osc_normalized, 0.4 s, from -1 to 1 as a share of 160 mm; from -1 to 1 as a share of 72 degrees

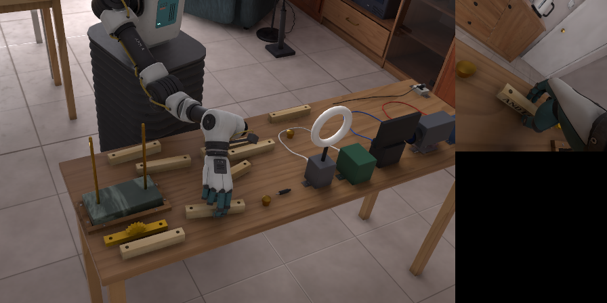R 716 -291 24, 2 -21 -98, 87 -48 12, 36, tips 15 22 125, 24 72 126, 6 72 125, -10 40 66, -22 39 60. Base. Camera 1363 -938 968, -54 56 -63, 67 74 8

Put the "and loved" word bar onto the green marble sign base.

[0.000, 0.000, 0.000, 0.000, 0.000, 0.000, 0.65, 0.003, 0.087, -0.004, -0.008, -0.052, -0.009, -0.014, -0.053, -0.015, 0.000, 0.000, 0.000, 0.000, 0.000, 0.000, 0.000, 0.000, 0.000]
